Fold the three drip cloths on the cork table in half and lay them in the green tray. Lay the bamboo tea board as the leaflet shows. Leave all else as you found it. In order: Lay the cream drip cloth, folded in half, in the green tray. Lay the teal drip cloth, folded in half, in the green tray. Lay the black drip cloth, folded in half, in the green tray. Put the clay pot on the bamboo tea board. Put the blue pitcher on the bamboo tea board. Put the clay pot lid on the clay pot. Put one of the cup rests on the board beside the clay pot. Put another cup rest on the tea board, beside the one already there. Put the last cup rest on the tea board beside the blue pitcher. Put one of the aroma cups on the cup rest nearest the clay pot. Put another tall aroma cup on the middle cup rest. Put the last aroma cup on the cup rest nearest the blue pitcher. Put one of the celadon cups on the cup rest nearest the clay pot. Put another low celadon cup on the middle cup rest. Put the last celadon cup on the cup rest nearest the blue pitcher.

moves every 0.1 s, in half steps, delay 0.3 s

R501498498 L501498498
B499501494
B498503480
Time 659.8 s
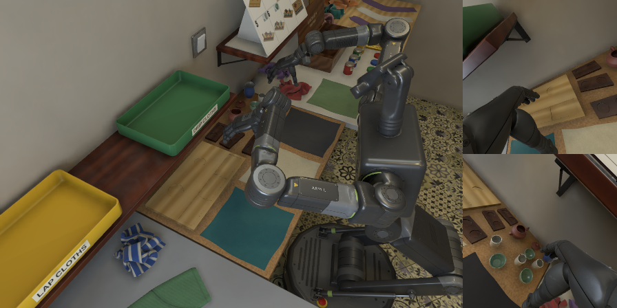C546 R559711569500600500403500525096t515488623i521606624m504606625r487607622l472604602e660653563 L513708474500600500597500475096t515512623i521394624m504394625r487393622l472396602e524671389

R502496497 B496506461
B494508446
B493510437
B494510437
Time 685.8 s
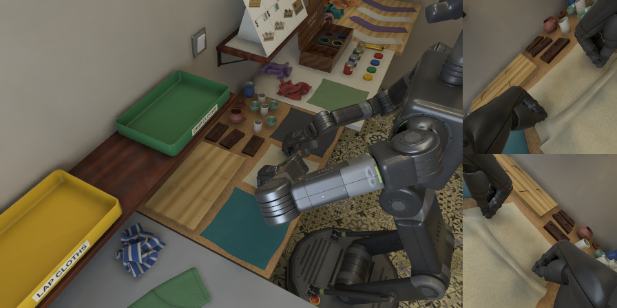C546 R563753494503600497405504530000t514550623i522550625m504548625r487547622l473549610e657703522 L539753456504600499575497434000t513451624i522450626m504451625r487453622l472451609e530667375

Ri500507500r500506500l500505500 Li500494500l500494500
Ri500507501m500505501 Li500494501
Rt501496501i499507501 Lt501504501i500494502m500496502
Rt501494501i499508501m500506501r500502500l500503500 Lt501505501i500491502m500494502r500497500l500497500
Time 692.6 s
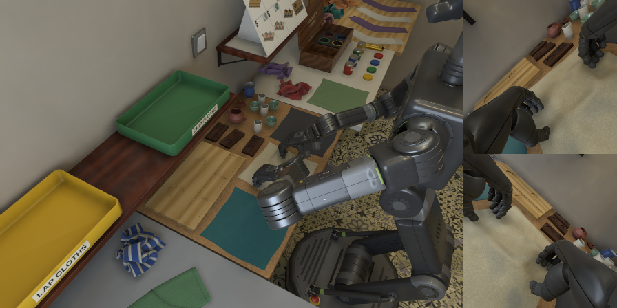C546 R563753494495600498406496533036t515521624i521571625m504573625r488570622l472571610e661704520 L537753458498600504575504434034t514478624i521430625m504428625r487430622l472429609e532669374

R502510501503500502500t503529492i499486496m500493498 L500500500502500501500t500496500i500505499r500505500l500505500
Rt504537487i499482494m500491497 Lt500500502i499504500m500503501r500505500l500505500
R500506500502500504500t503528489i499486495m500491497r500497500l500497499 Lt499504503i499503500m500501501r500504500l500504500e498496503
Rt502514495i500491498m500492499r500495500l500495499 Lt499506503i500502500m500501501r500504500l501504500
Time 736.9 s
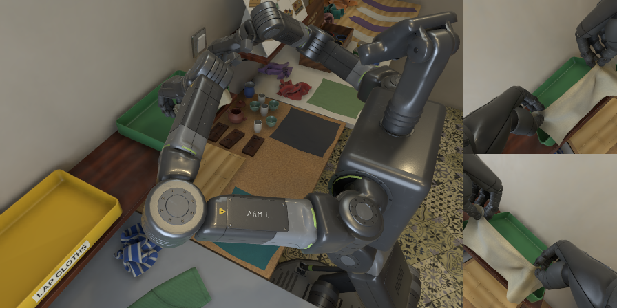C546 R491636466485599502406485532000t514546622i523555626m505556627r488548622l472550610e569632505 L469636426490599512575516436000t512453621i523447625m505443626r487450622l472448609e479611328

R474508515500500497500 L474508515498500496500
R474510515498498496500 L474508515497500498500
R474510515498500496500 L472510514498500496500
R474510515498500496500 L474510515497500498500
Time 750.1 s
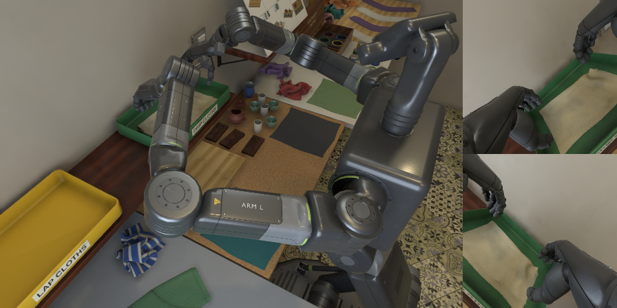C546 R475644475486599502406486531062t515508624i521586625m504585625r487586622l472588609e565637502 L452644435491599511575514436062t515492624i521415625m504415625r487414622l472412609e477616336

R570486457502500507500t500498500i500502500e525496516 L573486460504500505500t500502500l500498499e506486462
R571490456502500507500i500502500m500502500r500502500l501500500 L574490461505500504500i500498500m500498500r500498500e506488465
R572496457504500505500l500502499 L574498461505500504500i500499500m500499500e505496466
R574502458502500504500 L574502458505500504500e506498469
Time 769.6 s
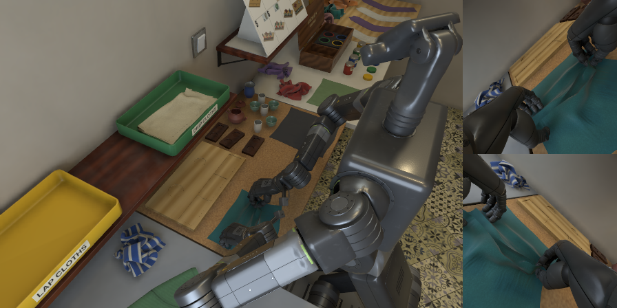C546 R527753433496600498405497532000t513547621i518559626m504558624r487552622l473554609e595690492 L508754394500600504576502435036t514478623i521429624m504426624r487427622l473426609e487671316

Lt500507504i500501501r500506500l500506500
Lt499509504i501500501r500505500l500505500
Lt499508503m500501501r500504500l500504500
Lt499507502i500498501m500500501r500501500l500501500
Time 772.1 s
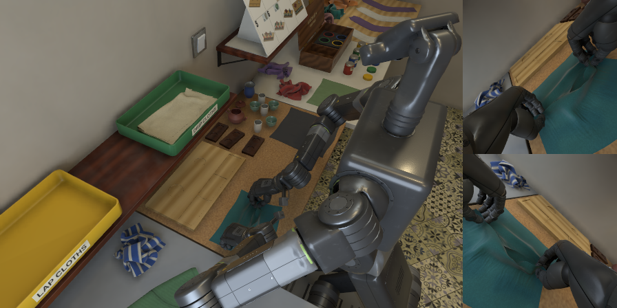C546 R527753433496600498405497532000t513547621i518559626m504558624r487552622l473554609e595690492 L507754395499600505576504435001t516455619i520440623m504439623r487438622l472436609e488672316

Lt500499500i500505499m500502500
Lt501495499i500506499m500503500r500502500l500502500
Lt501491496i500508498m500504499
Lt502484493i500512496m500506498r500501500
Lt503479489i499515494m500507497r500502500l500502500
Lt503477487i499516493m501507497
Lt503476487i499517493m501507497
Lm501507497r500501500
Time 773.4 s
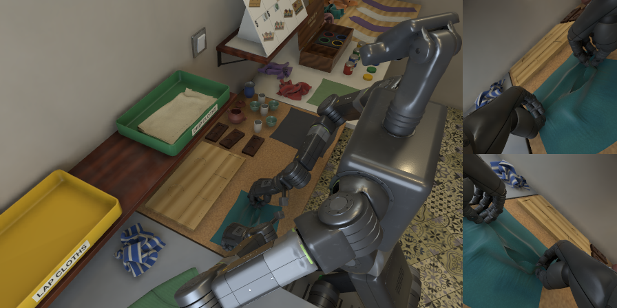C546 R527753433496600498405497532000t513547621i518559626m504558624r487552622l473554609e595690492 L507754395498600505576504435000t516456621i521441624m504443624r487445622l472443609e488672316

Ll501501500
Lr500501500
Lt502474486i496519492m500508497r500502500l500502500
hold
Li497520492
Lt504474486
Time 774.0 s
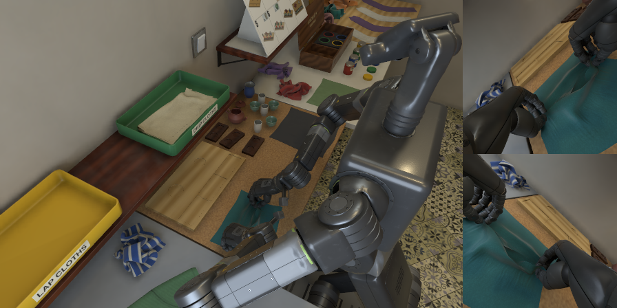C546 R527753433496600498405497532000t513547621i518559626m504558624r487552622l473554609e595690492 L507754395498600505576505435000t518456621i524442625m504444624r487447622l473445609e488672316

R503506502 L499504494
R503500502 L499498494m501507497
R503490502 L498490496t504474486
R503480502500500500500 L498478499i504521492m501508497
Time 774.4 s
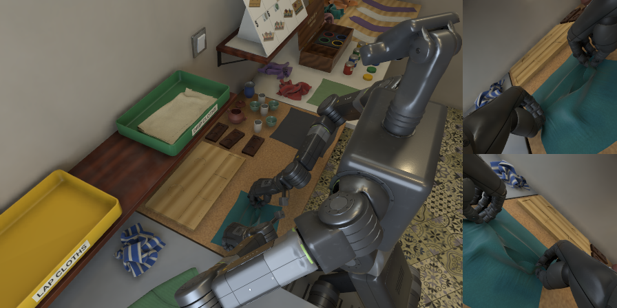C546 R527753433496600498405497531000t513547621i518559626m504558624r487552622l473554609e595690492 L507754395499600505576504435000t516455621i516442625m503445624r487448622l472446609e488672316

R502470501t506526485e494490508 L499468502r500501500e491482498
R502466501502500501500e492488507 L497466500t503474485l500501500e491480498
R500466500e492490507 L497466500t501474485i498523490m501506497r500502500l500502500e491480498
R502466501e495490506 L497466500
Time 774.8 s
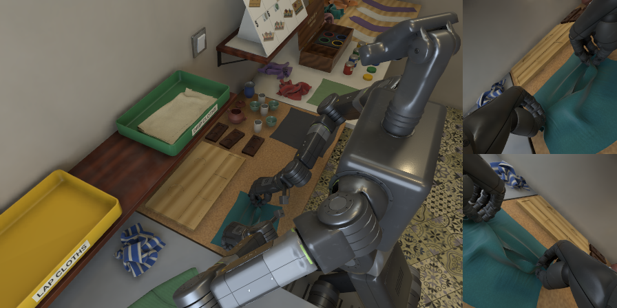C546 R527751433497600498405498532000t513547621i518559626m504558624r488552622l473554609e595689492 L507751394499600504576504435000t518455621i520441626m504447624r487448622l472446609e487671316

R500466500 L499466502
R500466500 L498466503
R499466502500500503500 L498466503t502475486
R500466503 L498466503
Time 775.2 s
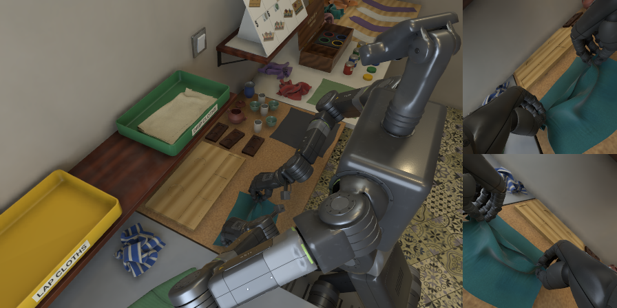C546 R528745433496600499405497532000t513547621i518559626m504558624r488552622l473554609e594687494 L506745394499600504576504435000t518453621i521441626m504449623r487450622l472448609e486667315

R498466503 L495466504502500501500
R496468505 L495466504
R496468505 L495468504
R496468505e490486507 L496468505e492482504
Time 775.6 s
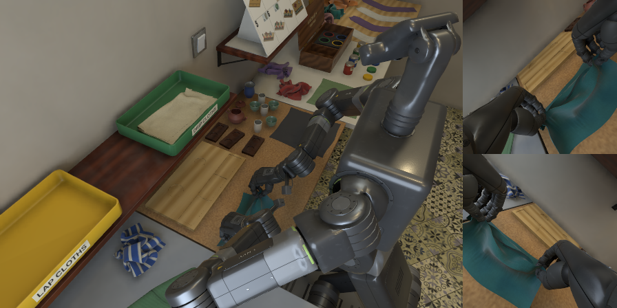C546 R527738433495600499405496532000t513547621i518559626m504558624r488552622l473554609e593686495 L506738395499600504576504435000t518453621i521441626m504449623r487450622l472448609e485664314

R495466504e488486509 L496468505e492480504
R495468504500500503500e490486507 L496468505500500503500e493482502
R494468505 L494468505
R495470506 L491468506
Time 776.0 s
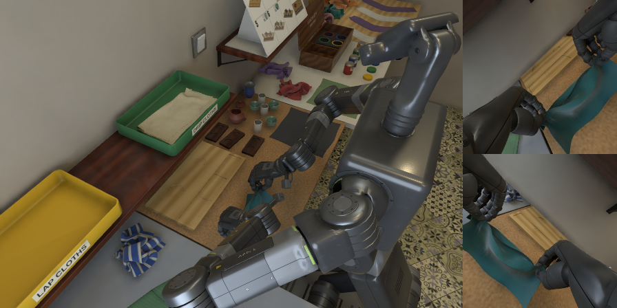C546 R526732434495600499405496532000t513547621i518559626m504558624r488552622l473554609e592684496 L505732396498600505576504435000t518453621i521440626m504449623r487450622l472448609e484661313

R492470507502500501500 L490470507502500501500
R491470508 L491470508
R488468509500500503500 L490470510503500502500
R489470512500500503500 L489470512
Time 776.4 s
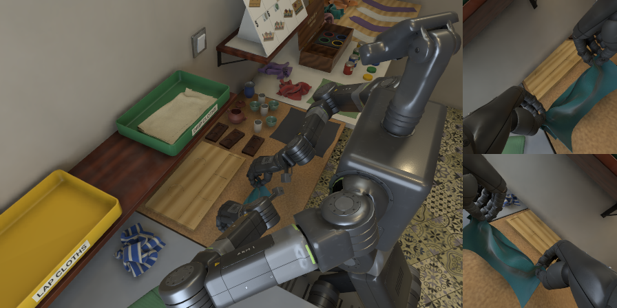C546 R525726435494600499405494532000t513547621i518559626m504558624r488552622l473554609e590681498 L503726397497600505576505435000t518453621i521440626m504449623r487450622l472448609e482657314

R489472512500500503500 L487472510
R489476512 L488474509502500501500
R491480508 L492480507
R492484507500500503500 L494484508
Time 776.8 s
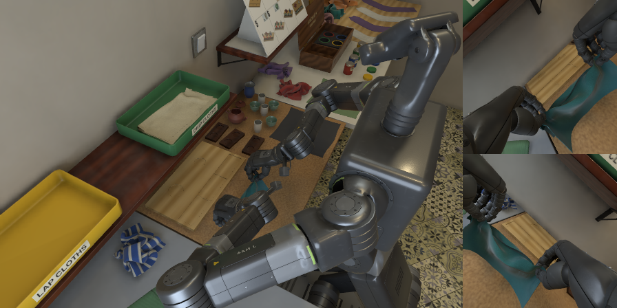C546 R523720437492600500405493532000t513547621i518559626m504558624r488552622l473554609e589679499 L501720399496600507576507435000t518453621i521440626m504449623r487450622l472448609e482655313

R495488504 L495488506
Le496492505
hold
hold
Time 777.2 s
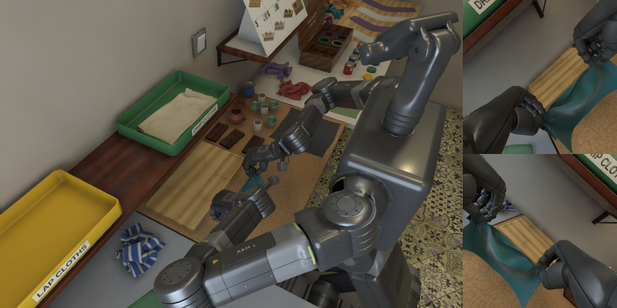C546 R521717439491600500406491532000t513547621i518559626m504558624r488552622l473554609e588677500 L499717400496600507576508435000t518453621i521440626m504449623r487450622l472448609e481653313

hold
hold
hold
R503500500
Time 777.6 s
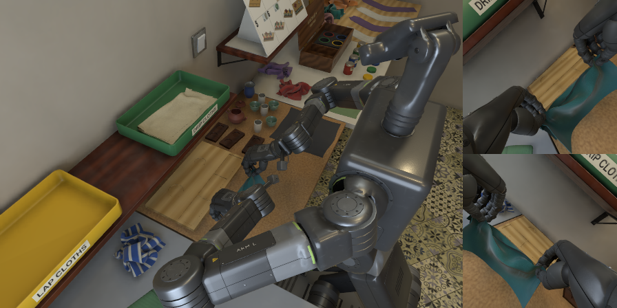C546 R520716439491600500406491532000t513547621i518559626m504558624r488552622l473554609e588677500 L499716401496600507576508435000t518453621i521440626m504449623r487450622l472448609e481652314

hold
hold
hold
hold
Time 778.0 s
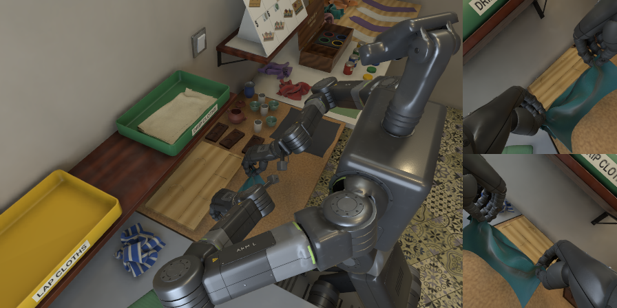C546 R520716439491600500406491532000t513547621i518559626m504558624r488552622l473554609e588677500 L499716401496600507576508435000t518453621i521440626m504449623r487450622l472448609e481652314

hold
hold
R498488503 L498488503500500503500
R494474508502500501500e491482508 L492474507502500504500
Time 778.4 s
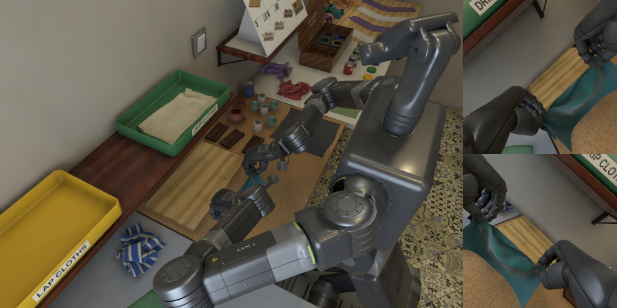C546 R521717439491600500406491532000t513547621i518559626m504558624r488552622l473554609e588677500 L499716401496600507576508435000t518453621i521440626m504449623r487450622l472448609e481652314

R489456514502500504500 L488456513504500505500
R487444518502500507500 L486444515
R486438519 L485438516505500504500
R487436518501500506500 L487436518505500504500e492462507
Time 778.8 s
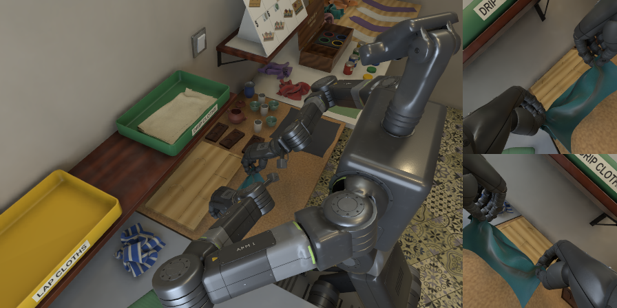C546 R520714440490600501406490531000t513547621i518559626m504558624r488552622l473554609e588676501 L497713401494599508576510435000t518453621i521440626m504449623r487450622l472448609e480651314

R487434518502500507500 L488436516504500505500
R488436516502500507500 L490436517504500505500
R490434517e487464510 L491436516504500505500
R491436516502502504500e488462513 L491434516
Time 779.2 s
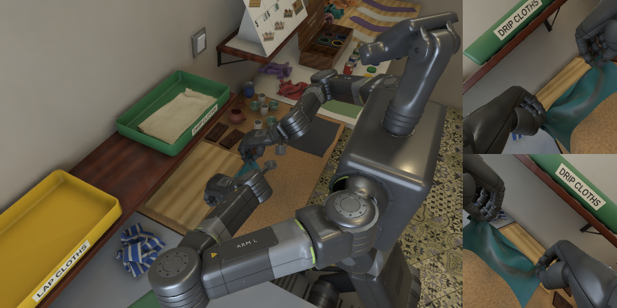C546 R517702444486599501406486532000t513547621i518559626m504558624r488552622l473554609e586670503 L494702405491599511575514436000t518453621i521440626m504449623r487450622l472448609e479645315

R494434515502502504500 L492434514502500504500
R495436514502500504500 L494434515502500504500
R495434514502500504500 L495434514503500502500
R495432514502500504500 L495432514503500502500
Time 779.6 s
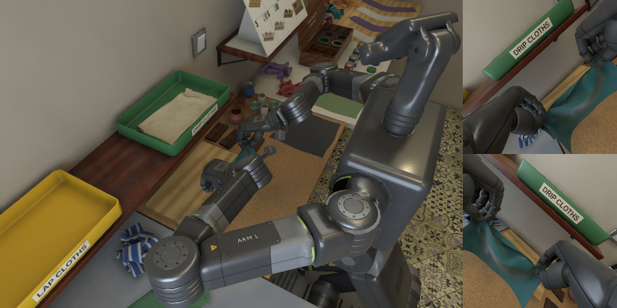C546 R514689447483598503407483532000t513547621i518559626m504558624r488552622l473554609e584664506 L492689408489599513575517436000t518453621i521440626m504449623r487450622l472448609e478638316

R497432510501500506500e491480506 L497434510503500502500e501460506
R498432509e490460507 L498432509504500505500e501458506
R500434507502500504500 L500432507e502458504
R500430507 L500430507502500504500
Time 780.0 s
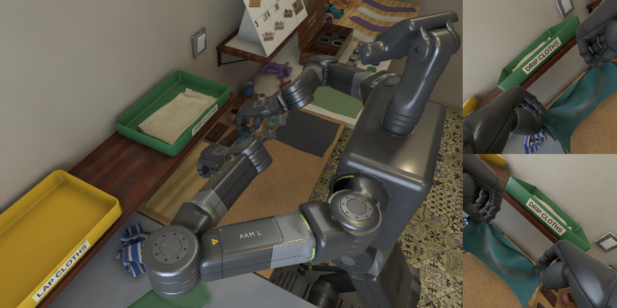C546 R513677450480598504407480532000t513547621i518559626m504558624r488552622l473554609e582657507 L491677411487598515575520436000t518453621i521440626m504449623r487450622l472448609e478632318

R501430506502500504500 L501430506503500502500i499524490
R501430506 L501430506503500502500
R501430506500500503500 L501430506503500502500
R499434504500500503500 L498434506t502475486
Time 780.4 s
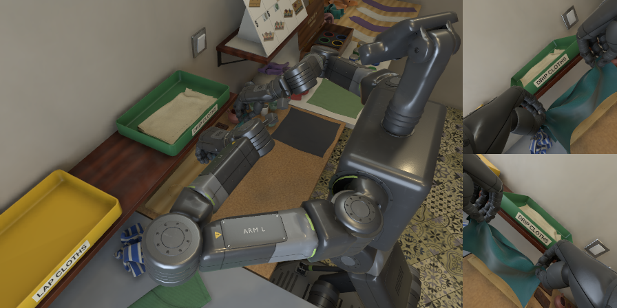C546 R512664451478597505408478532000t513547621i518559626m504557624r488552622l473554609e579650508 L490664413484597516574523437000t518453621i521440626m504449623r487450622l472448609e478624319

R496436505e495448504 L497436508502500501500
R492438507e502438507 L494438508
R482440514e504444505 L485440514
R474444518498500499500 L475444516498500499500
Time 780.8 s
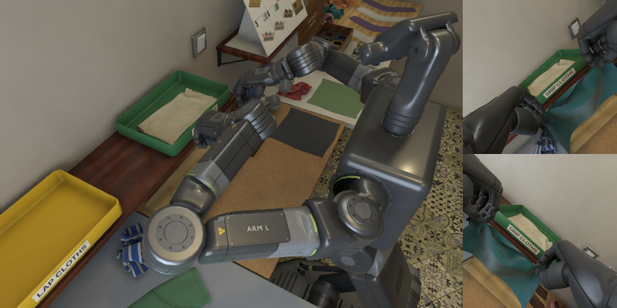C546 R512651453476597505408476531000t513547621i518559626m504557624r488552621l473554609e577643508 L489651414483597518574524437000t518453621i520440627m504449623r487450622l472448609e479617319

R470452520 L468452519r500501500
R471460518500500497500 L468460519497500498500l500501500
R476470515 L475470516t502475485
R483478510 L484478511e504486508
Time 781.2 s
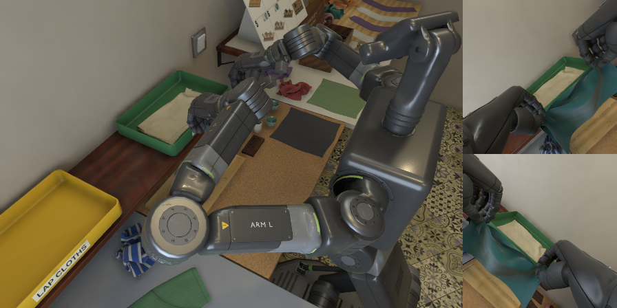C546 R508640456476597505408476532000t513547621i518559626m504557624r488552622l473554609e577632509 L486639417484597517574524437000t518452621i520440627m504449623r487450622l472448609e480612321

R492486504500500500500 L494488505
L500494500
R503496500
hold
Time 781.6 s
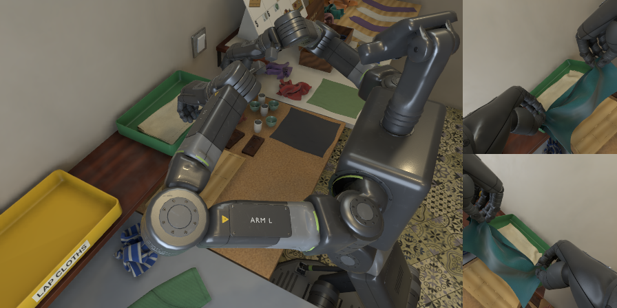C546 R503635459478597505408478532000t513547621i518559626m504557624r488552622l473554609e575630508 L481634420485597516574522437000t518453621i520440627m504449623r487451622l472449609e480610323

hold
hold
hold
L504498498
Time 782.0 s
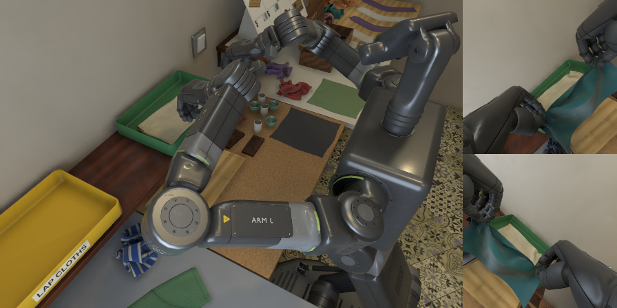C546 R503634459478597505408478532000t513547621i518559626m504557624r488552622l473554609e574629508 L481634420484597516574523437000t518453621i520440627m504449623r487451622l472449609e480609323

hold
hold
hold
hold
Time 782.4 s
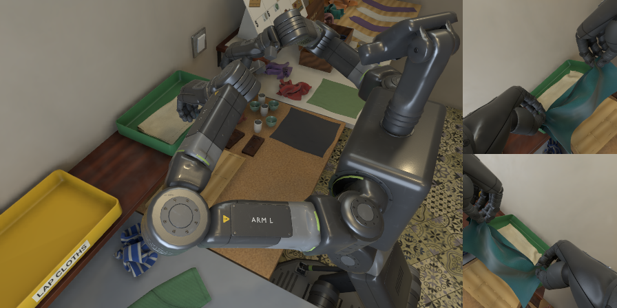C546 R503634459478597505408478532000t513547621i518559626m504557624r488552622l473554609e574629508 L481634420484597516574523437000t518453621i520440627m504449623r487451622l472449609e480609323

R496498502 L496498502498500499500
R491498506498500499500 L489498504
R480500510498500496500 L482498511498500496500
R475500514 L476500515
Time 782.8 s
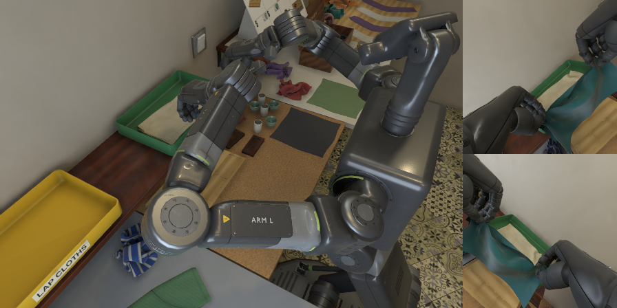C546 R503634459478597505408478532000t513547621i518559626m504557624r488552622l473554609e574629508 L481634420484597516574523437000t518453621i520440627m504449623r487451622l472449609e480609323

R472500514500500497500 L474500515498500496500
R474500515500500497500 L472500514497500498500
R474500515498500496500 L474500515497500498500
R474500515498500496500 L474502515497500498500
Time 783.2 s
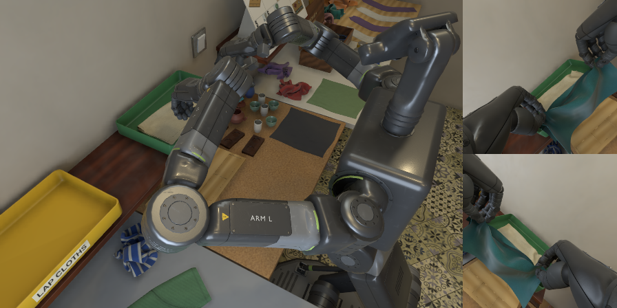C546 R498634461480598504407480532000t513547621i518559626m504557624r488552621l473554609e573630507 L477634422487598515575520437000t518453621i520440627m504449623r487451622l472449609e480610324

R474502515498500496500 L475502516497500498500
R474502515500500497500 L474502515498500496500
R474504515501500496500 L474502515498500496500
R474502515498500496500 L474504515
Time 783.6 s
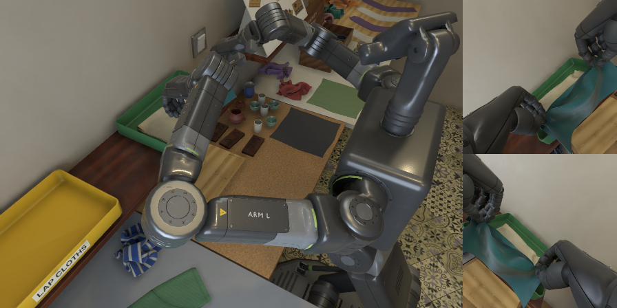C546 R493635464483599503407483532000t513547621i518559626m504558624r488552622l473554609e571630506 L471635425489599513575517436000t518453621i520440627m504449623r487451622l472449609e479611327

R474504515498500496500 L474504515497500498500
R474504515498500496500 L474504515497500498500
R474506515 L474504515497500498500
R474506515500500497500 L474506515497500498500e500498517
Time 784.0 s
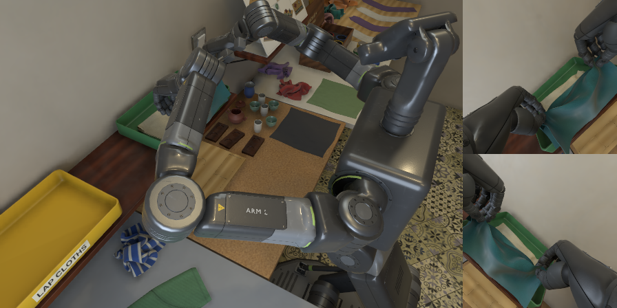C546 R487636467486599501406487532000t513547621i518559626m504558624r488552622l473554609e569630505 L465636429491599511575514436000t518453621i520440627m504449623r487451622l472449609e478612330

R475508514498500496500 L475508514498500496500
R475510514498500496500 L475510514498500496500
R475512514498500496500 L475512514
R475512514500500497500e489496492 L474512515497500498500e499508512
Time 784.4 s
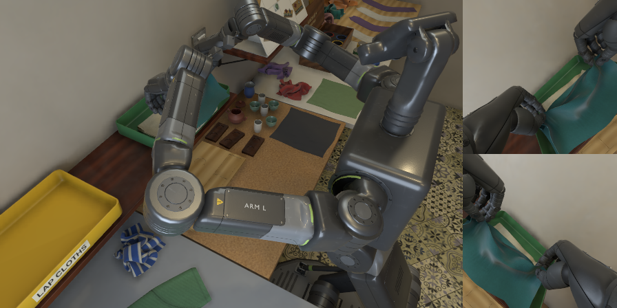C546 R482638470489599501406489532000t513547621i518559626m504558624r488552622l473554609e567630503 L460638432494599508576510435000t518453621i520440627m504449623r487451622l472449609e478612334

R475512514499500494500 L476512515497500498500
R476512515 L478512513497500498500
R478514513500500497500 L478514513497500498500
R479514512500500497500 L478514513497500498500
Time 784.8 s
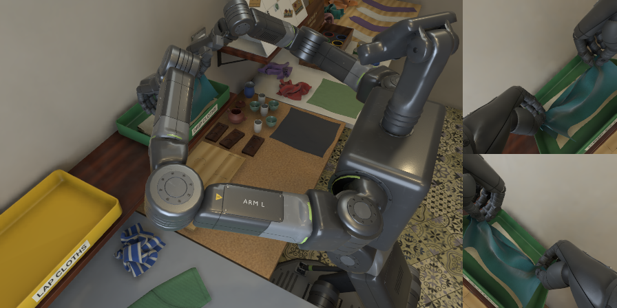C546 R476640473492600500406493532000t513547621i518559626m504558624r488552622l473554609e564631501 L454640435496600507576507435000t518453621i520440627m504449623r487451622l472449609e478613337

R479516512498500496500 L479516514498500496500
R479518512 L479518512
R479520512500500497500 L480520510497500498500
R482520511500500497500 L480520510497500498500
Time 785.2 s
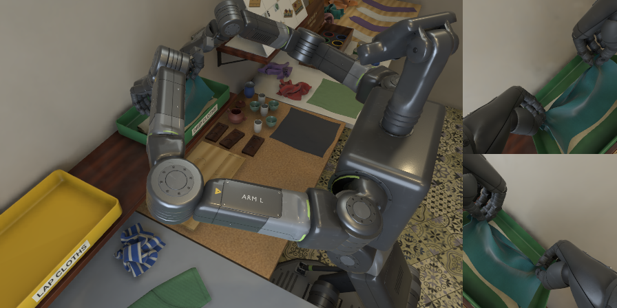C546 R471643476495600499405496532000t513547621i518559626m504558624r488552622l473554609e562631500 L450643437498600504576504435000t518453621i520440627m504449623r487451622l472449609e477614342

R482520511500500497500 L482520511
R483522510500500497500 L482522511498500499500
R483522510500500497500 L483522510498500499500
R484522508498500496500 L484522508497500498500
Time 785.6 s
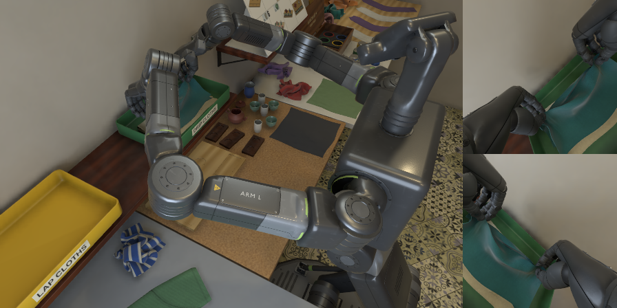C546 R467648479498600498405499532000t513547621i518559626m504558624r488552622l473554609e559632498 L445648440501600503576501435000t518453621i520440627m504449623r487451622l472449609e477616345

R486524509 L487524508
R487526508 L487524508498500499500
R490524507500500497500 L488524506498500499500
R492518504 L491520506
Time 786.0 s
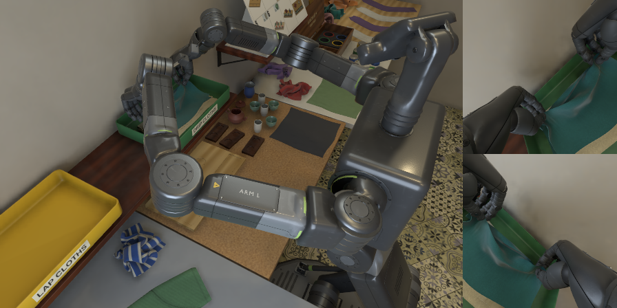C546 R463653481501600497405501532000t513547621i518559626m504558624r488552622l473554609e557633496 L442653442502600501576499435000t518452621i520440627m504449623r487451622l472449609e477619349

R495514504 L495516504500500497500
R496510502500500500500 L497510500
L500502500
hold
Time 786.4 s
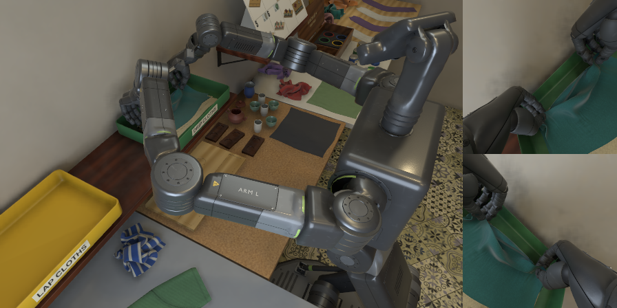C546 R461657482502600497405503532000t513547621i518559626m504558624r488552622l473554609e556635494 L439658443503600500576497435000t518452621i520440627m504449623r487451622l472449609e477621352

hold
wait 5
Rt505519490i502482493m500493497 Lt501477488i500523491m500506498r500499500l500499500
Rt504514493i503485495m500495498 Lt499489495i500516494m500502499r500497500l500497500
Rt504512494i502487495l500501500 Lt496506502i499505498m500495501r500492500l501494500
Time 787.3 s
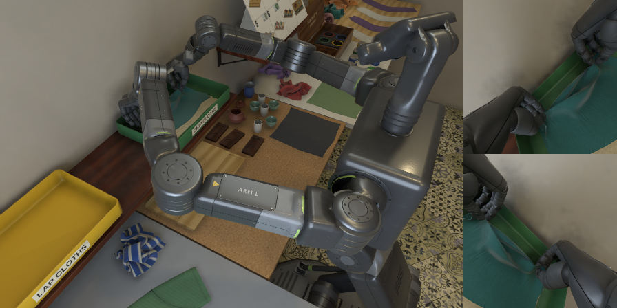C546 R460659482502600496405503532000t513547621i518559626m504558624r488552622l473554609e555636494 L439659444504600500576497435000t518452621i520440627m504449623r487451622l472449609e477622352

Rt502503498i501492497m501497499r500503500l500503500 Lt495512503i496501499m500493502l500492500
Rt501493502i500498499m501500500r500505500l500505500 Lt496514503i498502498m500492502r500493500
Rt500490503i500500499m500501501r500506500l500505500 Lt497512502l500496500
Rt501486503i500503500m500504501r500506500l500506500 Lt499506501i499497500m500496501r500496500l500496500
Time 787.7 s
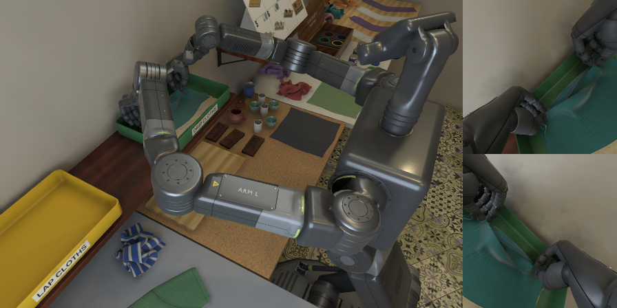C546 R460659482502600496405503532000t515546621i521558626m504557624r488552621l473555609e555636494 L439659444504600500576497435000t518454622i522440627m504447624r487446622l472445609e477622352

Rt500490502 Lt500502500m500498500
Rt500496500
Rr500501500
Rt500498500i500503500m500502500r500503500l500503500 Lt500502500i500497500m500497500r500497500l500497500
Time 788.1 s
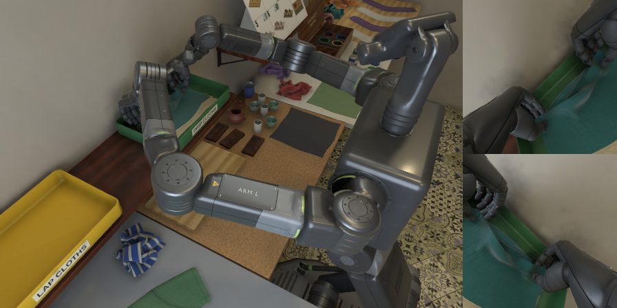C546 R460659482502600496405503532009t515535624i521559625m504559625r488559621l473561609e555636494 L439659444504600500576497435012t514468625i521441625m504440626r487440622l472439609e477622352

R503496500t500498500m500502500
Ri500502500 L501496498m500498500
hold
Rt500497500i500502500m500503500r500503500l500503500 Lt500503500i500497500m500498500r500497500l500497500
hold
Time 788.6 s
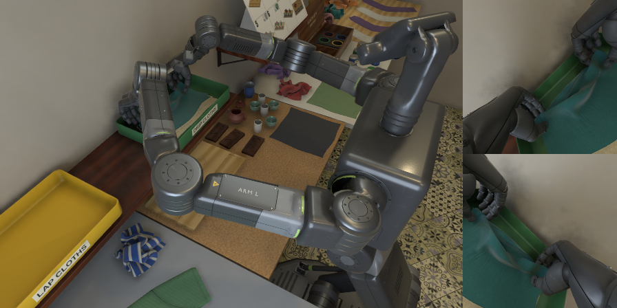C546 R460658483502600496405503532016t515531624i521563625m504562625r488563621l472565609e555636494 L439659444504600500576497435017t515469624i521437625m504437625r487437622l472435609e477622352

Ri500502500
hold
R501494498t500497500i500503500m500503500r500503500l500502500 L501494498t500503500i500498500m500497500r500498500l500497500
R501488498 L500488500
R501478498t500496500i500505500m500504500r500504500l500504500 L500478500t500504500i500496500m500495500r500496500l500496500
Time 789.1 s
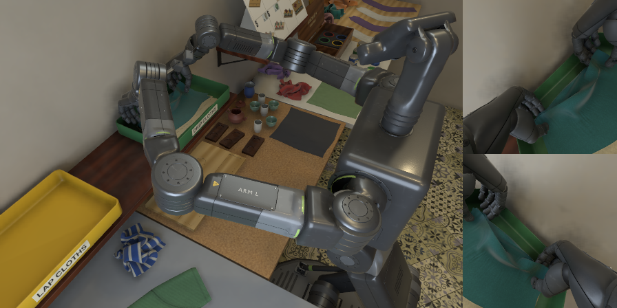C546 R460658483502600496405503532022t515528624i521565625m504565625r487566621l472568609e555636494 L438658444504600500576497435022t515472624i521434625m504435625r487434622l472432609e477622352

R500468500500500503500m500503500r500503500 L500470500500500503500
R503462500t500495500i500505500m500504500r500504500l500505500 L503462500502500504500t501504500i500496500m500496500r500496500l500496500e504478505
R506460499502500504500r500503500 L507460498502500504500t501504500i500497500m500497500r500496500
R512460494504500505500t500495500i500504500m500504500r500504500l500505500 L512460494504500505500t500504500i500496500m500496500r500496500l500496500
